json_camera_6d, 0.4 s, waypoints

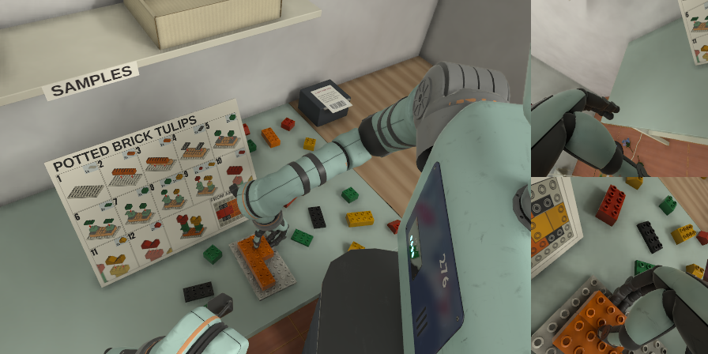R -3 155 984, -37 73 58, 80 -6 59, 24, tips 12 19 104, 20 55 105, 5 56 105. L -160 257 524, -4 66 75, 99 14 -7, 81, tips 13 10 103, 18 -89 104, 3 -90 105. Base. Camera 1630, 4 -66 -75
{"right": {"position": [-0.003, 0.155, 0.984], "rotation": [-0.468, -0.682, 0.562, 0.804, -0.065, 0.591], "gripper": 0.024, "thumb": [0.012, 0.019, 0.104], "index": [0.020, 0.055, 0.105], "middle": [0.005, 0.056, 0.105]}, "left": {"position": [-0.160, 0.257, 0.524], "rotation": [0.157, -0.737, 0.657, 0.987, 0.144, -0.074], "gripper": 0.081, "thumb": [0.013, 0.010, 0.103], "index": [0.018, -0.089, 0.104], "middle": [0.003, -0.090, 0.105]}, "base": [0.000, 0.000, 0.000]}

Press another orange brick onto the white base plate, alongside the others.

{"right": {"position": [-0.004, 0.155, 0.984], "rotation": [-0.469, -0.680, 0.564, 0.809, -0.075, 0.582], "gripper": 0.028, "thumb": [0.012, 0.019, 0.104], "index": [0.020, 0.060, 0.105], "middle": [0.005, 0.059, 0.105]}, "left": {"position": [-0.161, 0.257, 0.525], "rotation": [0.157, -0.737, 0.657, 0.987, 0.143, -0.076], "gripper": 0.081, "thumb": [0.013, 0.010, 0.103], "index": [0.018, -0.089, 0.104], "middle": [0.003, -0.090, 0.105]}, "base": [0.000, 0.000, 0.000]}
